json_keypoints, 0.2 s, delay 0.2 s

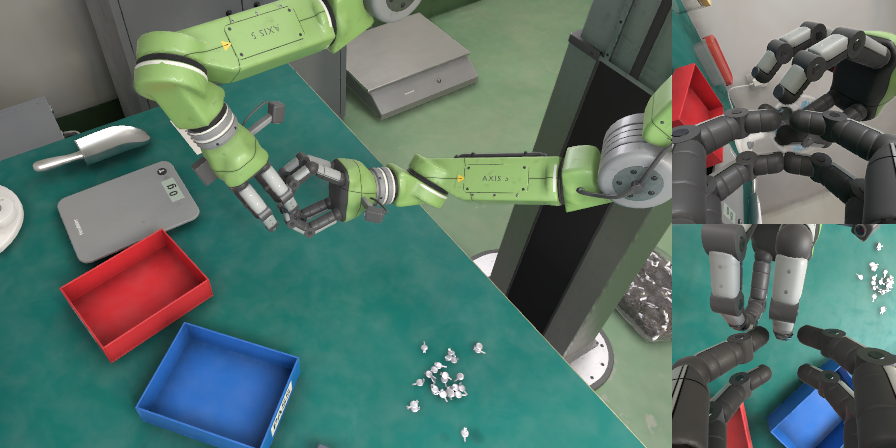R 540 -87 190, -32 22 -92, -6 97 25, 22, tips 18 -19 147, 18 19 146, -18 19 147, -18 -19 147. L 523 -107 185, 96 -20 18, -23 -26 94, 5, tips 18 11 131, 18 -10 131, -18 -6 130, -18 7 130. Camera 751 452 834, -33 -56 -76, -86 50 0
{"right": {"points": [578.6, -113.0, 301.0, 541.2, -106.9, 185.2, 538.7, -66.5, 195.7], "thumb": [18.4, -19.0, 146.5], "index": [18.4, 18.8, 146.4], "middle": [-18.4, 19.2, 146.6], "ring": [-18.4, -19.2, 146.6]}, "left": {"points": [407.0, -83.4, 163.1, 519.7, -110.2, 196.5, 525.5, -103.8, 172.7], "thumb": [18.4, 11.2, 130.8], "index": [18.4, -10.2, 130.7], "middle": [-18.4, -6.0, 129.6], "ring": [-18.4, 6.5, 129.6]}}

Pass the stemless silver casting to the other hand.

{"right": {"points": [579.3, -122.5, 298.1, 540.4, -103.4, 185.2, 542.2, -74.0, 193.7], "thumb": [18.4, -12.9, 146.6], "index": [18.4, 13.8, 146.4], "middle": [-18.4, 14.2, 146.6], "ring": [-18.4, -14.2, 146.6]}, "left": {"points": [407.1, -83.4, 163.0, 520.5, -109.6, 193.9, 525.0, -104.5, 175.1], "thumb": [18.4, 6.9, 128.5], "index": [18.4, -3.8, 127.5], "middle": [-18.4, -2.5, 127.7], "ring": [-18.4, 3.0, 127.7]}}
